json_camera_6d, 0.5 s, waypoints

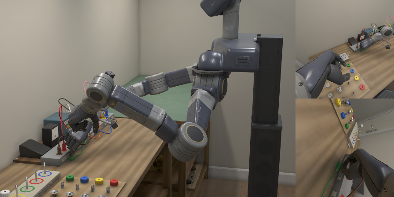R -313 222 1836, -48 81 32, -24 23 -94, 0, tips 15 44 121, 17 55 123, 7 44 63, -10 42 56, -22 41 51. L -194 101 1481, 20 73 65, 92 9 -39, 14, tips 14 -26 124, 15 -67 125, 7 -43 74, -10 -40 66, -21 -39 60. Base. Camera 681, 0 -97 -24
{"right": {"position": [-0.313, 0.222, 1.836], "rotation": [0.842, 0.532, -0.087, -0.242, 0.230, -0.943], "gripper": 0.000, "thumb": [0.015, 0.044, 0.121], "index": [0.017, 0.055, 0.123], "middle": [0.007, 0.044, 0.063], "ring": [-0.010, 0.042, 0.056], "little": [-0.022, 0.041, 0.051]}, "left": {"position": [-0.194, 0.101, 1.481], "rotation": [0.346, -0.674, 0.653, 0.916, 0.091, -0.391], "gripper": 0.014, "thumb": [0.014, -0.026, 0.124], "index": [0.015, -0.067, 0.125], "middle": [0.007, -0.043, 0.074], "ring": [-0.010, -0.040, 0.066], "little": [-0.021, -0.039, 0.060]}, "base": [0.000, 0.000, 0.000]}

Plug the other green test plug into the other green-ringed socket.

{"right": {"position": [-0.309, 0.239, 1.839], "rotation": [0.842, 0.533, -0.086, -0.242, 0.230, -0.943], "gripper": 0.000, "thumb": [0.019, 0.065, 0.110], "index": [0.022, 0.035, 0.112], "middle": [0.007, 0.044, 0.066], "ring": [-0.010, 0.042, 0.058], "little": [-0.021, 0.041, 0.053]}, "left": {"position": [-0.194, 0.102, 1.481], "rotation": [0.346, -0.673, 0.653, 0.916, 0.090, -0.391], "gripper": 0.013, "thumb": [0.015, -0.027, 0.123], "index": [0.014, -0.067, 0.125], "middle": [0.007, -0.043, 0.074], "ring": [-0.010, -0.041, 0.066], "little": [-0.021, -0.039, 0.060]}, "base": [0.000, 0.000, 0.000]}
